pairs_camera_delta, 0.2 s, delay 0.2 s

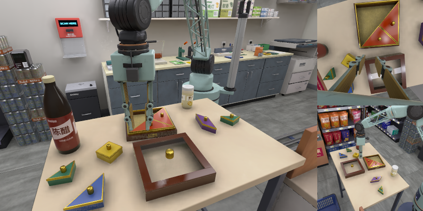R -67 59 603, 2 90 44, 100 -1 -2, 42. Base. Camera 425, -1 -90 -44

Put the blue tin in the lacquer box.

position x=-45 y=+42 z=-79 rotation rx=-1.3 ry=-0.4 rz=+1.0 | base forward=+0 left=+0 turn_left=+0.0
